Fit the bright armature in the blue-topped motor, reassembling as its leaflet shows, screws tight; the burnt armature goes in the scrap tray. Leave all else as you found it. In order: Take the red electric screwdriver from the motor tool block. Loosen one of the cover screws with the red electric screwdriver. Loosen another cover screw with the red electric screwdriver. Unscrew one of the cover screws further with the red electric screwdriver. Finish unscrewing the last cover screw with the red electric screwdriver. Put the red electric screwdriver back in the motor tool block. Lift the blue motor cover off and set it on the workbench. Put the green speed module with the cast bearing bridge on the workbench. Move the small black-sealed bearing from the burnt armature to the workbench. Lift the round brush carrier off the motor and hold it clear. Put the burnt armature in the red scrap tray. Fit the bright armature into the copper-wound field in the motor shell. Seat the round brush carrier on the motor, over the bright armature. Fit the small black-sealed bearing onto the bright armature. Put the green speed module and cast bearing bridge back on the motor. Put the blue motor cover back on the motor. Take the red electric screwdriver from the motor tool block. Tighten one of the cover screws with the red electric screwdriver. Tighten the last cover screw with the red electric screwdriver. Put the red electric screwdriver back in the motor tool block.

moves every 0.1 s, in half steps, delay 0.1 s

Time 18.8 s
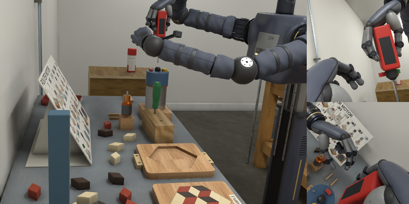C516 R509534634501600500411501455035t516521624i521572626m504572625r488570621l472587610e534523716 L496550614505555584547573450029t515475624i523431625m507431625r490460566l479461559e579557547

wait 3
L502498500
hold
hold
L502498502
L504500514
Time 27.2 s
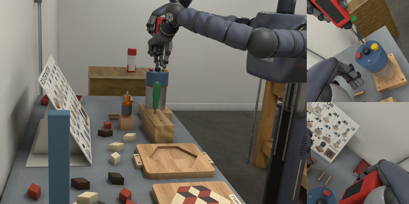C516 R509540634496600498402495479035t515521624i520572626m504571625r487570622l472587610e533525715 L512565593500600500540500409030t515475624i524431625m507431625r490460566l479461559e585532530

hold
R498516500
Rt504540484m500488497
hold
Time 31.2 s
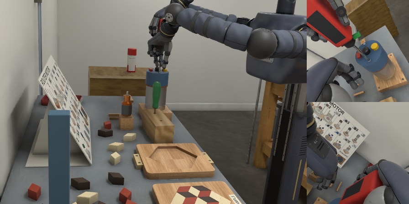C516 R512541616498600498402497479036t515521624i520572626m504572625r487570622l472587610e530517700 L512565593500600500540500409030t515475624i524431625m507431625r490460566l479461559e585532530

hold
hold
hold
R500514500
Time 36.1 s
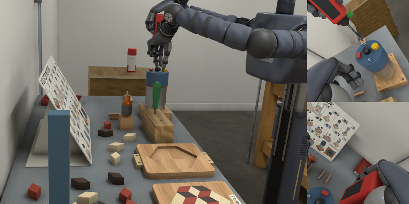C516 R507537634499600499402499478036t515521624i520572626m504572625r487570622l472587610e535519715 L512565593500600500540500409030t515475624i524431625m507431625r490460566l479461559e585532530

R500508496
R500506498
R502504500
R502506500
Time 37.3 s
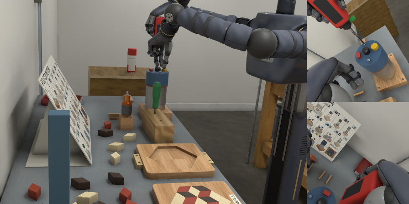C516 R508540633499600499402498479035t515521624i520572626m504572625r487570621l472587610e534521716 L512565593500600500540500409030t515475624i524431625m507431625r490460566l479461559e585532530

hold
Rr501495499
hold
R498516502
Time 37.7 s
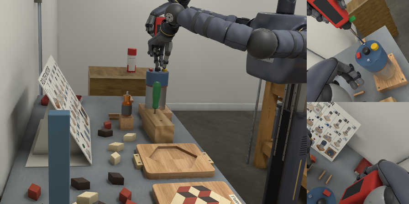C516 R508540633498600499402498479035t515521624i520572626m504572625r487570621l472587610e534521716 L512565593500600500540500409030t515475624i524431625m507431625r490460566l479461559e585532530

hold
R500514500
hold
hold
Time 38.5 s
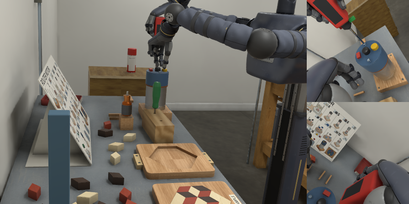C516 R508540633498600499402498479035t515521624i520572626m504572625r487570621l472587610e534521716 L512565593500600500540500409030t515475624i524431625m507431625r490460566l479461559e585532530

hold
hold
hold
hold
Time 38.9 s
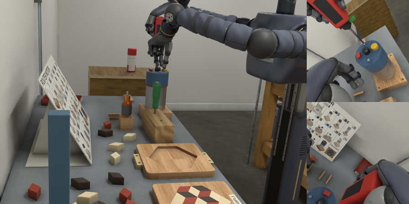C516 R508540633498600499402498479035t515521624i520572626m504572625r487570621l472587610e534521716 L512565593500600500540500409030t515475624i524431625m507431625r490460566l479461559e585532530

hold
hold
hold
hold
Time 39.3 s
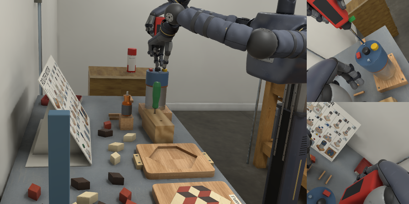C516 R508540633498600499402498479035t515521624i520572626m504572625r487570621l472587610e534521715 L512565593500600500540500409030t515475624i524431625m507431625r490460566l479461559e585532530

hold
hold
hold
R500518502
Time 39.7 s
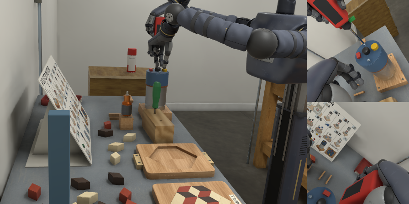C516 R508540633498600499402498479035t515521624i520572626m504572625r487570621l472587610e534521715 L512565593500600500540500409030t515475624i524431625m507431625r490460566l479461559e585532530

hold
R498516500
R498516500
hold
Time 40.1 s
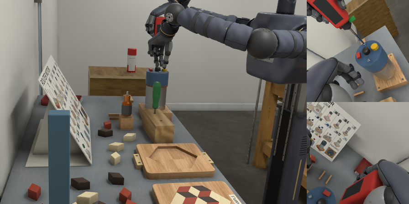C516 R508540633498600498402498479035t515521624i520572626m504572625r487570621l472587610e534521716 L512565593500600500540500409030t515475624i524431625m507431625r490460566l479461559e585532530

hold
R500514502
R500498502
R498480500
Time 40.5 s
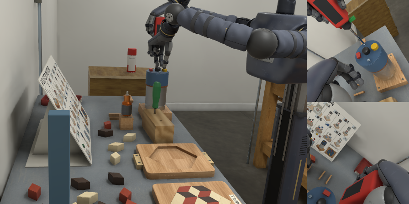C516 R508540633499600499402498479035t515521624i520572626m504572625r487570621l472587610e534521716 L512565593500600500540500409030t515475624i524431625m507431625r490460566l479461559e585532530

R500466488
R509462474
R515476454
R517490440498500500500
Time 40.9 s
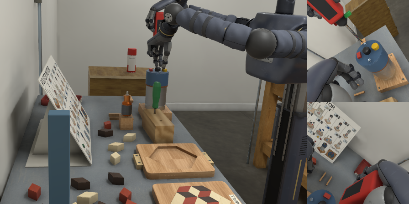C516 R508534630500600499402499478036t515521624i520572626m504572625r487570622l472587610e533518712 L512565593500600500540500409030t515475624i524431625m507431625r490460566l479461559e585532530

R515500438
R511504448t502539485m500485494
R507514470
R504520488e498502496
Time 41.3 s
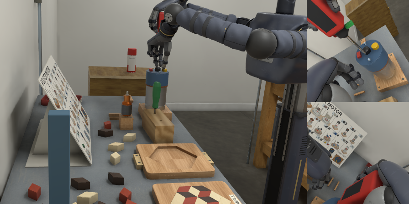C516 R511535617500600498402499478035t515521624i520572626m504572625r487570622l472587610e530516700 L512565593500600500540500409030t515475624i524431625m507431625r490460566l479461559e585532530

R504514498
hold
hold
hold
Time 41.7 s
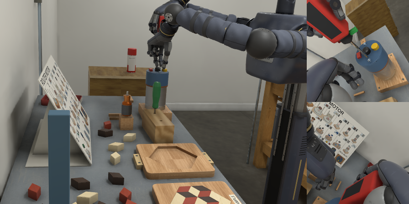C516 R511538617500600498402499478035t515521624i520572626m504572625r487570622l472587610e530516700 L512565593500600500540500409030t515475624i524431625m507431625r490460566l479461559e585532530

hold
R500502498
R498508496
R500508496
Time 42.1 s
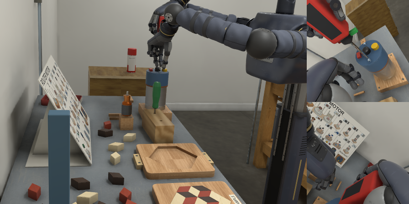C516 R511538616500600498402499478035t515521624i520572626m504572625r487570622l472587610e530516700 L512565593500600500540500409030t515475624i524431625m507431625r490460566l479461559e585532530

R500506498
R502506500
R502506502
R502508500
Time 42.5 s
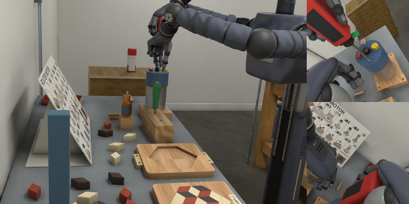C516 R511540616499600498402499478035t515521624i520572626m504572625r487570622l472587610e529517699 L512565593500600500540500409030t515475624i524431625m507431625r490460566l479461559e585532530

R500510500500500500500
hold
R498512500
hold
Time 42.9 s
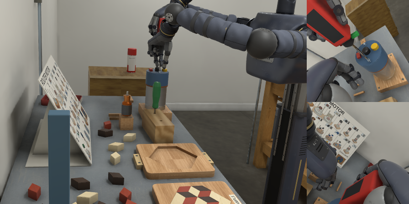C516 R511540616499600498402498478035t515521624i520572626m504572625r487570621l472587610e529517700 L512565593500600500540500409030t515475624i524431625m507431625r490460566l479461559e585532530

R500514500
hold
hold
hold
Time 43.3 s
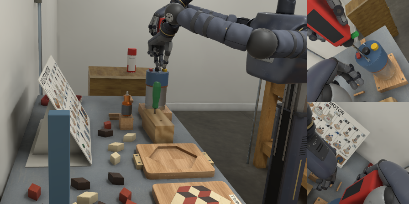C516 R511540616498600498402498479035t515521624i520572626m504572624r487570621l472587610e529518700 L512565593500600500540500409030t515475624i524431625m507431625r490460566l479461559e585532530

R498516500
hold
hold
hold
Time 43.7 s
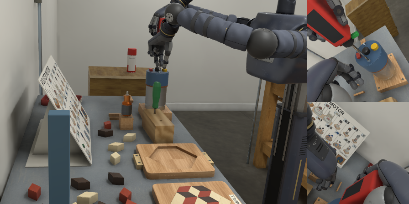C516 R511540616498600498402498478035t515521624i520572626m504571624r487570621l472587610e529518700 L512565593500600500540500409030t515475624i524431625m507431625r490460566l479461559e585532530

hold
hold
hold
hold
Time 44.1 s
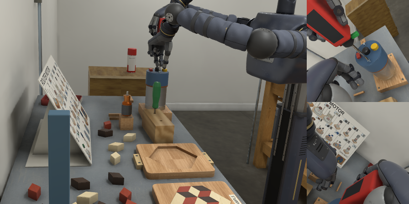C516 R511540616498600498402498479035t515521624i520572626m504571624r487570621l472587610e529518700 L512565593500600500540500409030t515475624i524431625m507431625r490460566l479461559e585532530

Rr500496500
hold
hold
R498518500r501495499
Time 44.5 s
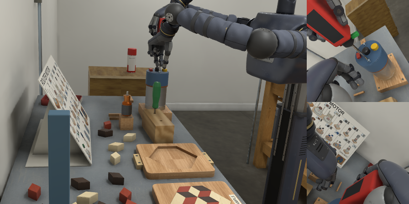C516 R511540616498600498402498479035t515521624i520572626m504572624r487570622l472587610e529518700 L512565593500600500540500409030t515475624i524431625m507431625r490460566l479461559e585532530

hold
R498516500
hold
hold
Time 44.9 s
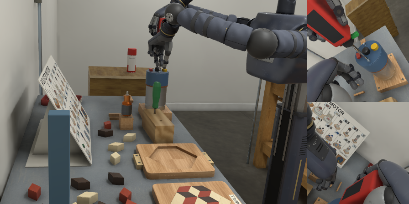C516 R511540616498600497402498479035t515521624i520572626m504571624r487570622l472587610e529518700 L512565593500600500540500409030t515475624i524431625m507431625r490460566l479461559e585532530

hold
hold
hold
hold
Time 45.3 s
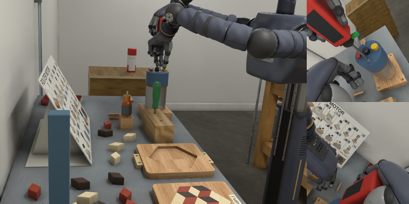C516 R511540616498600498402498479035t515521624i520572626m504571624r487570622l472587610e529518700 L512565593500600500540500409030t515475624i524431625m507431625r490460566l479461559e585532530

hold
hold
hold
hold
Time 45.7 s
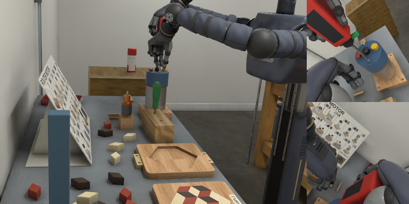C516 R511540616498600498402498479035t515521624i520572626m504571624r487570622l472587610e529518700 L512565593500600500540500409030t515475624i524431625m507431625r490460566l479461559e585532530

hold
hold
hold
R498506500
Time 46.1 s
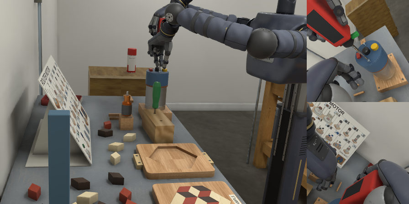C516 R511540616498600498402498479035t515521624i520572626m504571624r487570622l472587610e529518700 L512565593500600500540500409030t515475624i524431625m507431625r490460566l479461559e585532530

R498492500
R500478500
R502466502
R504466502
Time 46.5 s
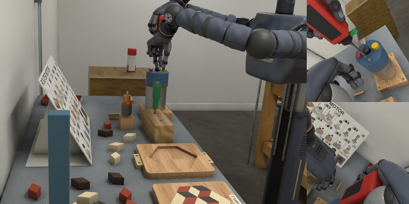C516 R511538616500600498402499478035t515521624i520572626m504572625r487570622l472587610e529517699 L511565593500600500540500409030t515475624i524431625m507431625r490460566l479461559e585532530

R504474502500500502500
R502486500
hold
hold
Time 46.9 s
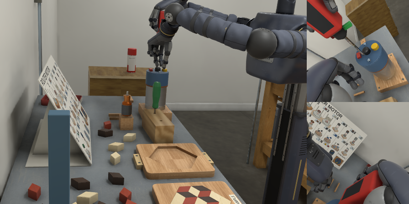C516 R511533616499600498402498478035t515521624i520572626m504572625r487570622l472587610e530514698 L512565593500600500540500409030t515475624i524431625m507431625r490460566l479461559e585532530

hold
R504506502
R506514502498500502500
R506514500
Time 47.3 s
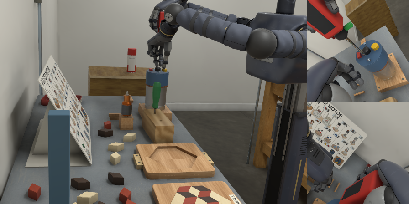C516 R511534616499600498402498478035t515521624i520572626m504572625r487570622l472587610e530515699 L512565593500600500540500409030t515475624i524431625m507431625r490460566l479461559e585532530

R504512500
hold
hold
hold
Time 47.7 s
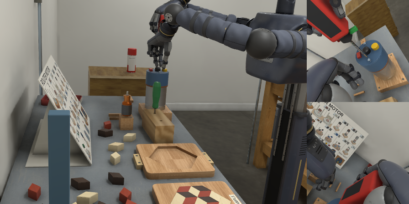C516 R512537616498600497402497478035t515521624i520572626m504572625r487570622l472587610e529516699 L512565593500600500540500409030t515475624i524431625m507431625r490460566l479461559e585532530

R500500500
R498506500
R498508500
R500506500
R502506500
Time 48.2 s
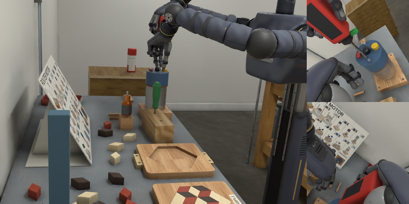C516 R512538616498600497402497478035t515521624i520572626m504572625r487570622l472587610e529517700 L512565593500600500540500409030t515475624i524431625m507431625r490460566l479461559e585532530

R502506500t501539485i500476492r501494499
R502506500
R502504500
R500506500
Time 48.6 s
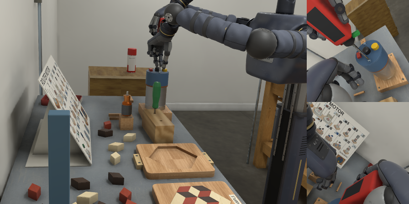C516 R512540616498600497402497479035t515521624i520572626m504571624r487570622l472587610e529518700 L512565593500600500540500409030t515475624i524431625m507431625r490460566l479461559e585532530

R500508500
R500510500
R500512500
hold
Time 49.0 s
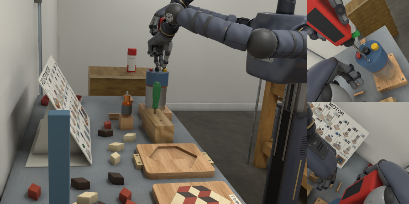C516 R512540616497600497402497479035t515521624i520572625m504571624r487570622l472587610e529518700 L512565593500600500540500409030t515475624i524431625m507431625r490460566l479461559e585532530

R500514500
hold
hold
hold
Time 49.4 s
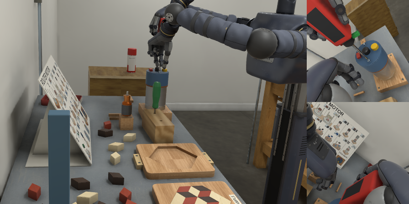C516 R512540616497600497402496479035t515521624i520572625m504571624r487570622l472587610e529518700 L512565593500600500540500409030t515475624i524431625m507431625r490460566l479461559e585532530

R498516500
hold
R498514500
hold
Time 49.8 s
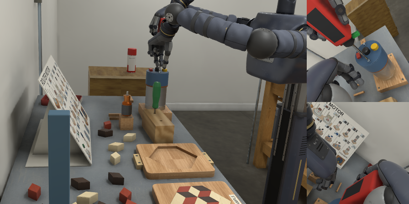C516 R512540616497600497402496479035t515521624i520572625m504571624r487570622l472587610e529518700 L512565593500600500540500409030t515475624i524431625m507431625r490460566l479461559e585532530

hold
hold
hold
hold
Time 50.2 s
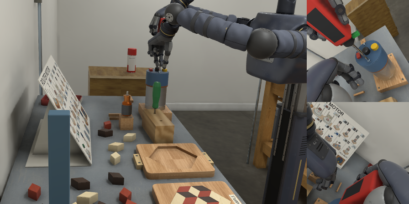C516 R512540616497600497402496479035t515521624i520572625m504571624r487570622l472587610e529518700 L512565593500600500540500409030t515475624i524431625m507431625r490460566l479461559e585532530

hold
R500516498
hold
R498514500
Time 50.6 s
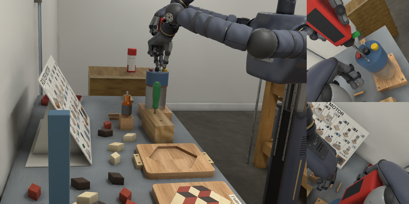C516 R512540616497600497402496479035t515521624i520571625m504571624r487570622l472587610e529518700 L512565593500600500540500409030t515475624i524431625m507431625r490460566l479461559e585532530

hold
hold
hold
hold
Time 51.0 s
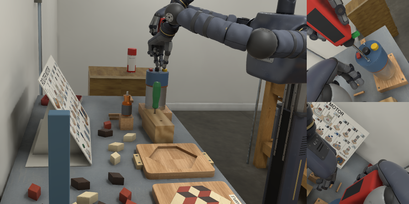C516 R512540616497600497402497479035t515521624i520571625m504571624r487570622l472587610e529518700 L512565593500600500540500409030t515475624i524431625m507431625r490460566l479461559e585532530

hold
R500516500
hold
hold
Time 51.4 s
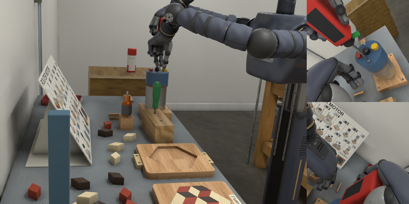C516 R512540616497600497402496479035t515521624i520571625m504571624r487570622l472587610e529518700 L512565593500600500540500409030t515475624i524431625m507431625r490460566l479461559e585532530

R498514500
hold
R498516500
hold
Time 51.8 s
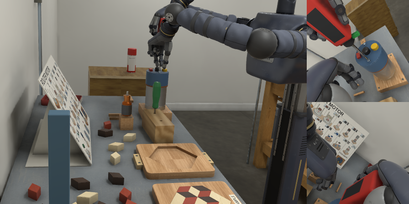C516 R512540616497600497402496479035t515521624i520571625m504571624r487570622l472587610e529518700 L512565593500600500540500409030t515475624i524431625m507431625r490460566l479461559e585532530

hold
R498514500i500477493m501486496
R498504500
R500492500
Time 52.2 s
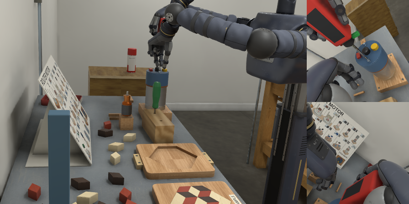C516 R512540616497600497402497479035t515521624i520572625m504572625r487570622l472587610e529519700 L512565593500600500540500409030t515475624i524431625m507431625r490460566l479461559e585532530

R498480500
R498466502
R502466502500500498500
R504476502
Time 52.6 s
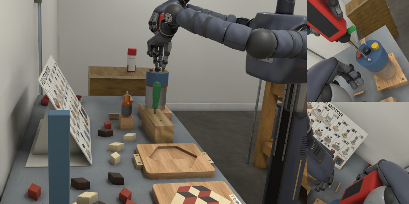C516 R511536617498600497402498479036t515521624i520572626m504572625r487570622l472587610e529517699 L512565593500600500540500409030t515475624i524431625m507431625r490460566l479461559e585532530

R500488500
R498494500
R500498500
hold
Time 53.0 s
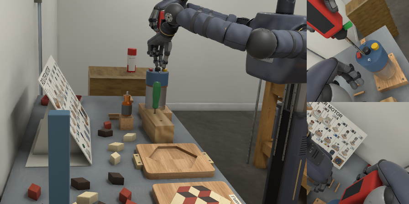C516 R511534617499600497402498478036t515521624i520572626m504572625r487570622l472587610e530515699 L512565593500600500540500409030t515475624i524431625m507431625r490460566l479461559e585532530

Rr500493498
hold
R502502500
R502510500
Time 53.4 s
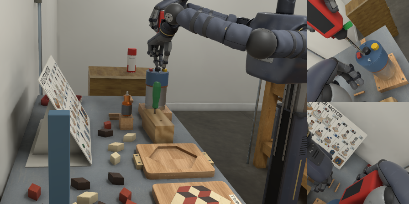C516 R511534617499600497402498478036t515521624i520572626m504572625r487569622l472587610e530515699 L512565593500600500540500409030t515475624i524431625m507431625r490460566l479461559e585532530

R502514500498500502500
R504512500
R504508502
hold
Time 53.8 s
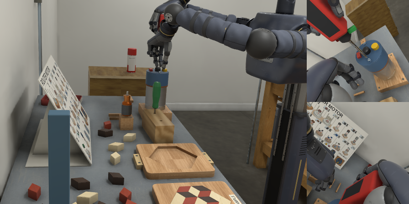C516 R512537617498600496402497478036t515521624i520572626m504572625r486569622l472587610e529517699 L512565593500600500540500409030t515475624i524431625m507431625r490460566l479461559e585532530

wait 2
R500500498
R500506498
R500508498
R500506500
